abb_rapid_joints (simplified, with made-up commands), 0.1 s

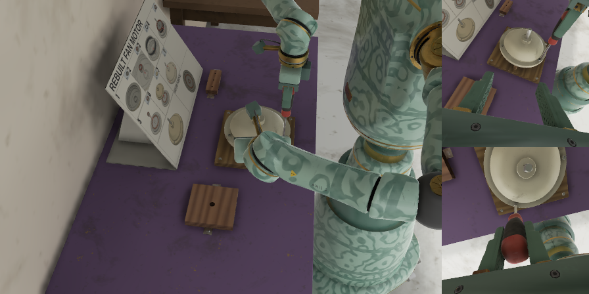R joints 89 4 -92 109 118 -109 -28, 320 50 215, 1 0 -100, -23 -97 0, 26. L joints 70 74 -73 107 148 -73 -51, 415 242 258, 0 -76 -64, -100 0 1, 60. Torso joints 381. Base. Camera 529 1022 1090, -3 -68 -73, -100 4 0
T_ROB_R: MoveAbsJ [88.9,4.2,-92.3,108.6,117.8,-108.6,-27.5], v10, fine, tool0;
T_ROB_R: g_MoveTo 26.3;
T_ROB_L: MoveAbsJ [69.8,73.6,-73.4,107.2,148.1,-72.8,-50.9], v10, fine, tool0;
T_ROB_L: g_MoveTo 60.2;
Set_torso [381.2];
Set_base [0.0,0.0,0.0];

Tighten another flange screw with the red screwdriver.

T_ROB_R: MoveAbsJ [93.1,4.0,-96.5,108.9,117.4,-101.9,0.0], v200, fine, tool0;
T_ROB_R: g_MoveTo 0.5;
T_ROB_L: MoveAbsJ [69.8,73.5,-73.4,107.1,148.1,-72.8,-50.9], v10, fine, tool0;
Set_base [0.1,0.1,0.0];
